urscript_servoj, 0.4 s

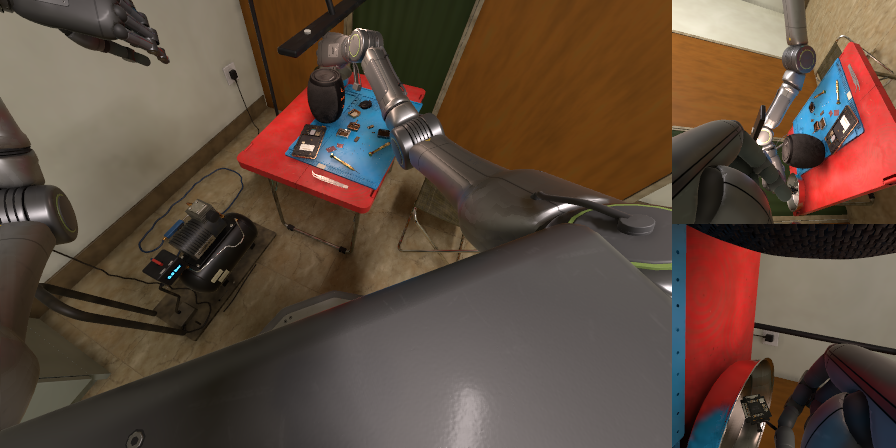R joints 59 22 51 36 -44 -85, 1005 -329 77, 78 -39 -50, 46 89 2, 0, tips 21 47 128, 23 61 129, 8 53 77, -12 50 68, -26 49 62. L joints 63 29 90 82 -97 -72, 730 152 263, 58 -31 -75, 36 93 -11, 11, tips 18 -35 148, 18 -77 150, 7 -52 88, -12 -48 78, -26 -46 71. Torso joints 200. Camera 120 -23 474, 49 -18 -85, -33 -94 0
servoj([1.0355, 0.3856, 0.8830, 0.6247, -0.7642, -1.4917]) # right
rq_move(255) # right
set_thumb([0.021, 0.047, 0.128]) # right
set_index([0.023, 0.061, 0.129]) # right
set_middle([0.008, 0.053, 0.077]) # right
set_ring([-0.012, 0.050, 0.068]) # right
set_little([-0.026, 0.049, 0.062]) # right
servoj([1.1009, 0.5131, 1.5667, 1.4286, -1.6980, -1.2494]) # left
rq_move(230) # left
set_thumb([0.018, -0.035, 0.148]) # left
set_index([0.018, -0.077, 0.150]) # left
set_middle([0.007, -0.052, 0.088]) # left
set_ring([-0.012, -0.048, 0.078]) # left
set_little([-0.026, -0.046, 0.071]) # left
set_torso([0.200])

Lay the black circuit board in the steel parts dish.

servoj([1.0387, 0.3828, 0.8681, 0.6280, -0.7623, -1.4947]) # right
set_thumb([0.021, 0.050, 0.126]) # right
set_index([0.023, 0.058, 0.127]) # right
set_ring([-0.012, -0.049, 0.078]) # left
set_little([-0.025, -0.047, 0.070]) # left
